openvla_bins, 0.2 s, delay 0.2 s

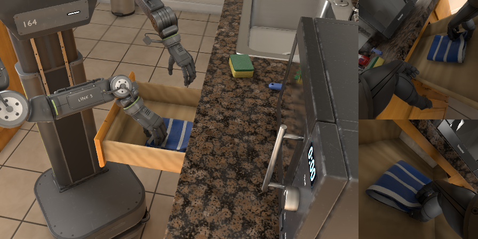R -80 52 1079, 1 75 66, 93 23 -28, 31, tips 13 18 105, 18 62 106, 3 62 106, -11 61 103, -24 62 93. L -2 -147 1180, -4 73 68, -70 -51 50, 68, tips 13 1 104, 18 -79 105, 3 -79 106, -10 -80 102, -24 -81 89. Camera 1545, 2 -74 -67

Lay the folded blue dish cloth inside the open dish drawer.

126 127 128 130 125 131 154 128 128 128 128 127 128 128 128 128 128 128 128 128 128 128 128 128 128 128 128 128 215 128 128 128 128 128 128 128 128 128 128 128 128 128 128 128
